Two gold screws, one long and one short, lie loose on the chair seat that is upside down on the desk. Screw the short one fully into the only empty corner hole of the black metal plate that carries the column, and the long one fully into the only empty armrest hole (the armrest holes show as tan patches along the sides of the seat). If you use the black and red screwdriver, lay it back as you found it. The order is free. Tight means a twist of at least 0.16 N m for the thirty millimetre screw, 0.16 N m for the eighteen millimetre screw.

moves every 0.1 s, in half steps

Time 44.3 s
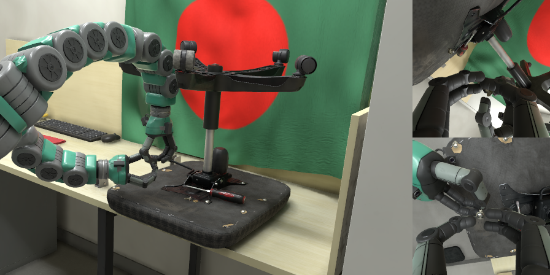C515 R473608570500600500568500574013t500483629i512514630m488511630e442518518 L473613572598499522484430570000t500507629i512497629m488494631e375566528

R500502500
R498504500
R496504501
R495504503m500501500
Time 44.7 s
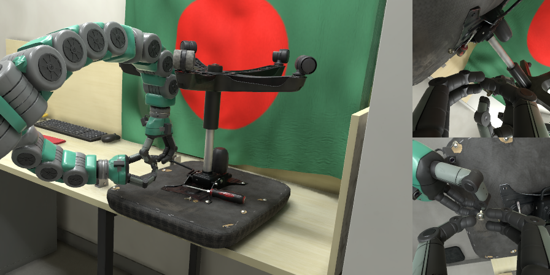C515 R473609570500600500568500574014t500484629i512515631m488514630e442519519 L473613572598499522484430570000t500507629i512497629m488494631e375566528

hold
hold
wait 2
R502500498
hold
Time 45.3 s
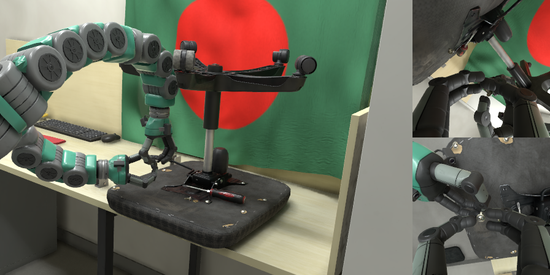C515 R473609570500600500568500574014t500484629i512515631m488515630e442519519 L473613572598499522484430570000t500507629i512497629m488494631e375566528

hold
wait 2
R500498500t500503500i500497500m500497500
Rt500505500i500495500m500495500
Rt500505500i500495500
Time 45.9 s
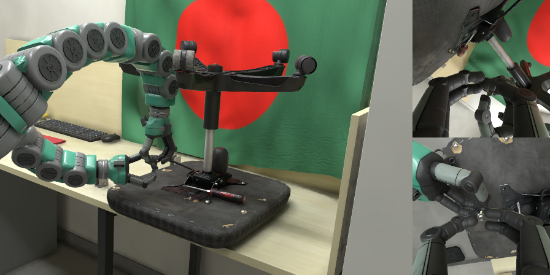C515 R473609570500600500568500574008t500487630i512512631m488512631e442519519 L473613572598499522484430570000t500507629i512497629m488494631e375566528

Rt500499500i500498500m500495500
Ri500500499m500495500
Rm500495500
Rt500501500i500499500m500500499
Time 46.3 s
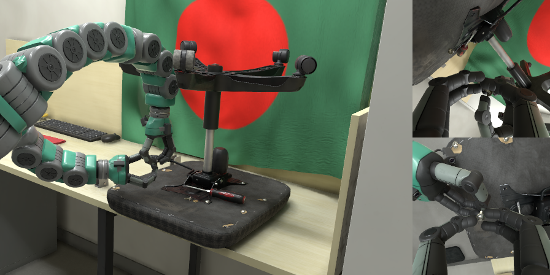C515 R473609570500600500568500574007t500485630i512512630m488506631e442519519 L473613572598499522484430570000t500507629i512497629m488494631e375566528

Rt500503499i500497499m500500499
Rt500505498i500496499m500499499
Rt500505497i500495498m500498499
Rm500498499
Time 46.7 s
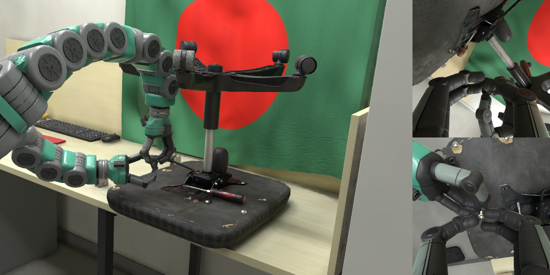C515 R473609570500600500568500574003t500488628i512511631m488506629e442519519 L473613572598499522484430570000t500507630i512497629m488494631e375566528

Rt500504498i500495498m500497499
Ri500495498
hold
Rt500502500i500498499
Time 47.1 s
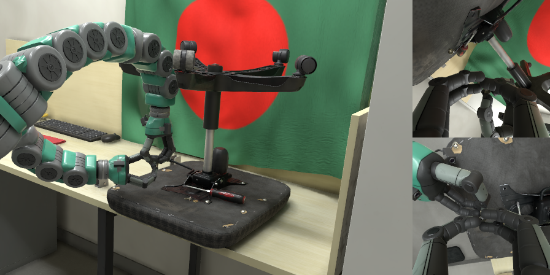C515 R473608570500600500568500574000t500490627i512507629m488504629e442519519 L473613572598499522484430570000t500507630i512497629m488494631e375566528

Rm500500501
hold
Rt500501500
Rt500499501i500501501m500503501
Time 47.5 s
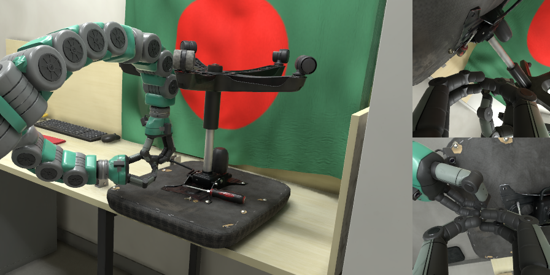C515 R473608570500600500568500574000t500491628i512507629m488504629e442519519 L473613572598499522484430570000t500507629i512497629m488494631e375566528

Rt500495501i500506501m500508501
Rt500492502i500509501m500512501
Rt500493501i500508501m500511501
Ri500506501m500508501
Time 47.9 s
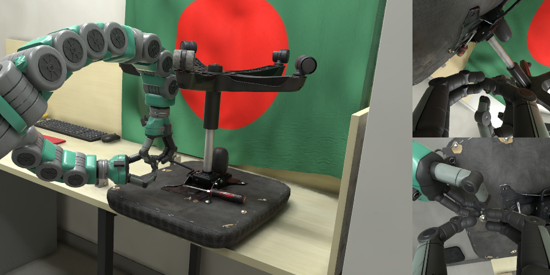C515 R473609570500600500568500574013t500484629i512515630m488514630e442519519 L473613572598499522484430570000t500507629i512497629m488494631e375566528

Ri500502500m500503500
hold
hold
hold
R502500498500516500500
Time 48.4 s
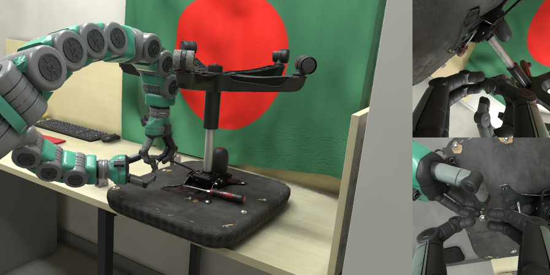C515 R473609570500600500568500573017t500482629i512517630m488517630e442519519 L473613572598499522484430570000t500507629i512497629m488494631e375566528

R502498498500532500500
R500498498500546500500
R498498498498556500500
R498498498498564500500
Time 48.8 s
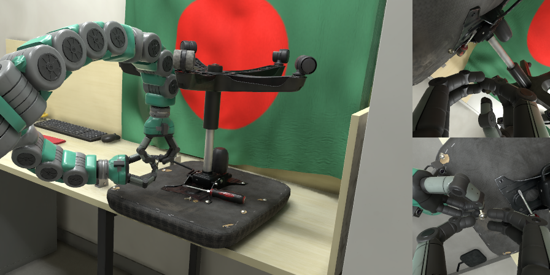C515 R473608570500600500589500545017t500482629i512517630m488517630e442518519 L473613572598499522484430570000t500507629i512497629m488494631e375566528

R498500498500570500500
R496500497500570500500
R496502499500562500500
R498502502500538500500
